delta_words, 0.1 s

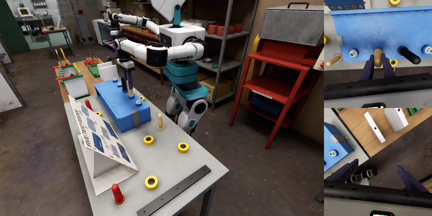R -380 367 1410, 0 100 0, 17 0 99, 128. L -225 454 901, 0 100 0, -63 0 78, 23. Base. Camera 643, -3 57 82, 100 4 0

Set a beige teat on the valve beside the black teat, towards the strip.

R right 0 L down 9 close 2 B500500500
